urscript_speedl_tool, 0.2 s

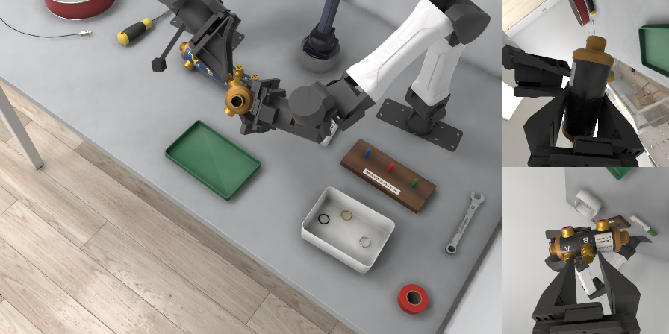R -32 827 716, 71 40 -58, 19 68 71, 42. L 4 855 691, -86 15 49, -23 74 -63, 52. Camera 1836, 2 85 52, 100 -2 0

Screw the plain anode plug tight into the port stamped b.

speedl(in_tool([-0.004, 0.010, -0.001, 0.00, 0.00, -1.76]), a=5) # right
rq_move(146) # right
speedl(in_tool([0.000, 0.000, 0.000, 0.00, 0.00, 0.00]), a=5) # left
rq_move(111) # left
